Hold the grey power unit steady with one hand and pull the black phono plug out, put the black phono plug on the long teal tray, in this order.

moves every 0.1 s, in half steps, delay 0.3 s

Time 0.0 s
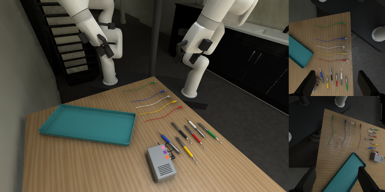C541 R460568398544590498558469425089e436528504 L547566385475596509587518545089e618529467

hold
R503502497500502500500 L500502496502498499500
R508504493501504497500 L500504489503496501500
R519510482503510497500 L501510476507490502500
R530516471504518494500 L501516463511484500500
R543522457503524492500 L499524447517476500500
R551530448505530490496 L499528436520472501496
R559532443506532489500 L500532429522468502500
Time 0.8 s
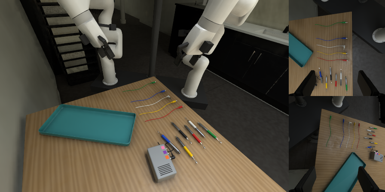C541 R462570396546589497554469422089e436528503 L547568382474596511585517550089e617529466

R558532441506534489487 L499534427522468502489
R558532441506536489500 L499534425522468500500
R558534441504536488489 L499534425522466500488
R560534440504534488500 L499532425522466502500
R558534441504534488489 L499534427522468502488
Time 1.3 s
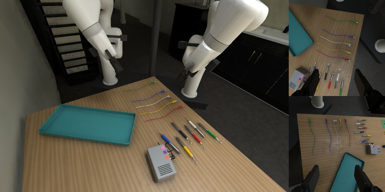C541 R476577382551585489529471409076e437526496 L547575366470593521569506572075e604526453

R560534440504536488500 L499536425520468503500
R559534443504536488489 L498536428522468502489
R558536441506534489500 L497536426522466502500
R558536441506534489489 L495538427522466502489
R558538441504536488500 L495538427522468502500
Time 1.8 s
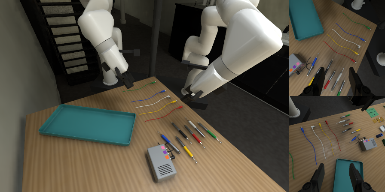C541 R490586367554581477497475403055e438525486 L546584347462588528546491588053e590528435

R557538443504536488489 L496538431522468502489
R557538441504536488500 L496538429522468502500
R557540441505536490492 L496540429522466502492
R557542443505534490500 L494542429522466502500
R555544442504536488500 L492544430522466502500
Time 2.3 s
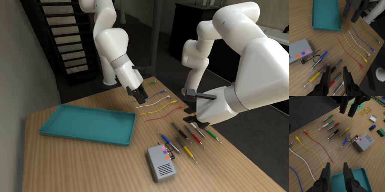C541 R504595352554577466466483407029e440527472 L545593329452582533519473594028e582539414

R552548445504534488500 L489546433520468503500
R549548449504534488500 L489544438520468503500
R544546453505530490500 L487542445518470502500
R537544462503526492500 L489544455518474502500
R525536471502522493500 L486536469513480501500
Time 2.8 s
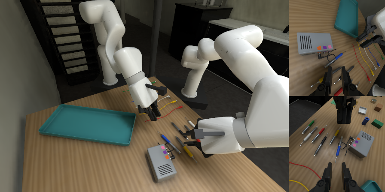C541 R518606339549575455440492421023e445532455 L544604311442575533493455589021e584555396

R519532477502518493500 L488532479510484503500
R511526485500514496500 L489524489507488502500
R506514489499510498500 L493516494504492500500
R506508498 L496510500502496499500
R501504497 L496502500500498500500
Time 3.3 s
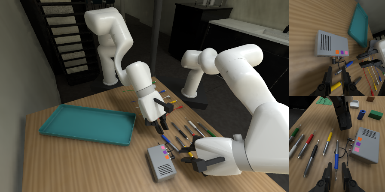C541 R525616331544573449425500434023e454539445 L541613302435570531478444580021e587568388

hold
hold
hold
R506508498500500500496
R509518494
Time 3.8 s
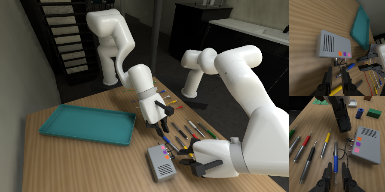C541 R526618330543573447423500436023e456540444 L540615302435569530475443578021e586568388

R512526493
R510524492500502500500
R509516494
R503512497
hold
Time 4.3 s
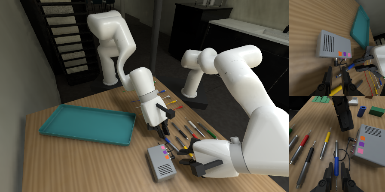C541 R527621328543573447423500437019e457542442 L540615302435569530475443578021e586568388

hold
hold
hold
hold
R500502500500500500494
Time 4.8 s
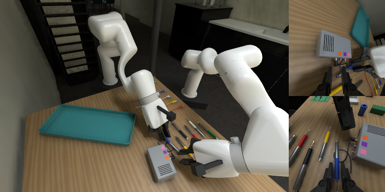C541 R528623328543573447422500437019e458544441 L540615302435569530475443578021e586568388

hold
hold
hold
R500500500500500500487
hold
hold
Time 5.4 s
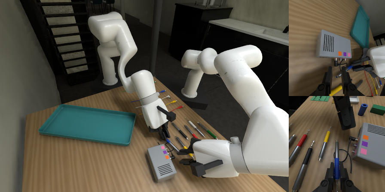C541 R528624328543573447422500437013e458544441 L540615302435569530475443578021e586568388

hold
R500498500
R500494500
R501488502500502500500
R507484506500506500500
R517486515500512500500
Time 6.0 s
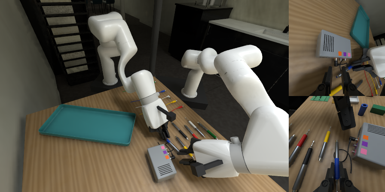C541 R528624328543573447422500437011e458544441 L540615302435569530475443578021e586568388

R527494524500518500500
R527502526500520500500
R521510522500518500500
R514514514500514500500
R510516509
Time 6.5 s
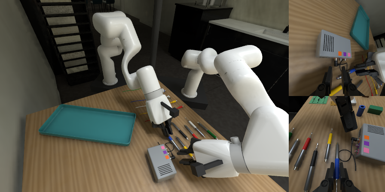C541 R532621331538573444417500444012e463542445 L540615302435569530475443578021e586568388

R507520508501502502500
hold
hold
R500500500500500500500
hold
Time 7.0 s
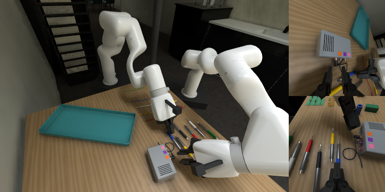C541 R535621334534572439413500451000e469543450 L540615302435569530475443578021e586568388

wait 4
R500496500
R499490498500500500540
R495484498500502500540
R490480495500504500540
R475474491500508500540
R461470483500510500540
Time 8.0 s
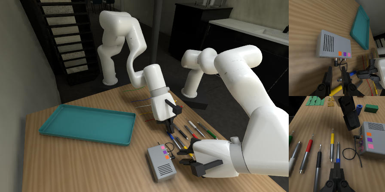C541 R535621334534572439413500452001e470543451 L540615302435569530475443578021e586568388

R450468477497512499534
R449476475498512501500
R449484475500514500500
R448484467500514500500
R452494459499514498500
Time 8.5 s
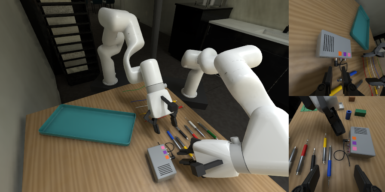C541 R527614330530571437409500458086e468540453 L540615302435569530475443578021e586568388

R463508454500512500500
R481522456
R497524460498502501500
R505528468
R509528475
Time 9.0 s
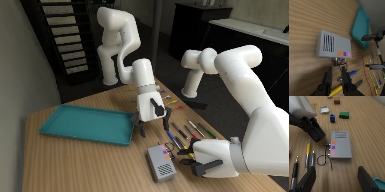C541 R516612321522571434405500468089e468542451 L540615302435569530475443578021e586568388

R507518480
R507516484
R505512491 L498502501
R502506493500500500460 L496502500
R499502496500500500460 L493504498503500501500
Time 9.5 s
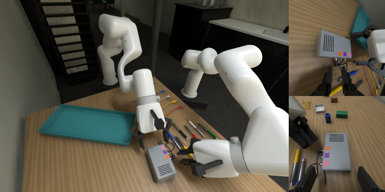C541 R516618313521571433405500469089e470548444 L540615302435569530475443578021e586568388

R502500499499500498460 L490506497504500500500
R503500501500500500460 L490510497504500500500
R500502500500500500490 L489508498503500503500
R500502500500500500490 L489508500
R498502501500500500490 L494510500
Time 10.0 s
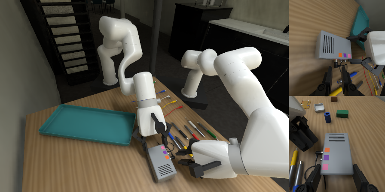C541 R517620312522571433405500469070e471549442 L539616302435569531475441577021e586570387

R495502498 L493506503
R490502497 L494502502
R488502496 L496502501
R488502496
hold
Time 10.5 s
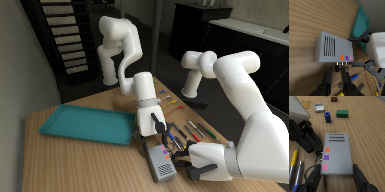C541 R517620312522571433405500469069e471549442 L536618302434567533476440576021e586572386

hold
hold
R497502499
hold
L498504501
